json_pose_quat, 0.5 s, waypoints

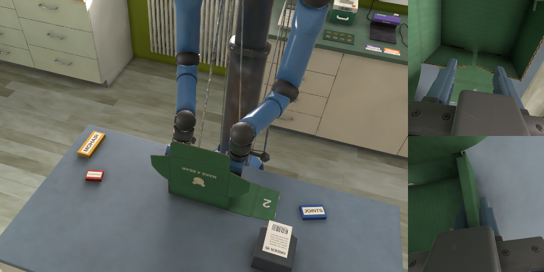R 478 -119 27, 48 0 -88, -1 -100 0, 14. L 460 100 86, 2 0 -100, -100 -1 -2, 57. Base. Camera 1297 213 1133, -68 -19 -71, -31 95 4
{"right": {"position": [0.478, -0.119, 0.027], "rotation": [0.001, -0.969, 0.004, -0.248], "gripper": 0.014}, "left": {"position": [0.460, 0.100, 0.086], "rotation": [0.004, -0.710, 0.704, -0.007], "gripper": 0.057}, "base": [0.000, 0.000, 0.000]}

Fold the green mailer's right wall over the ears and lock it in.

{"right": {"position": [0.481, -0.121, 0.016], "rotation": [-0.001, -0.967, 0.003, -0.256], "gripper": 0.007}, "left": {"position": [0.462, 0.128, 0.111], "rotation": [0.000, -0.812, 0.584, 0.000], "gripper": 0.019}, "base": [0.000, 0.000, 0.001]}
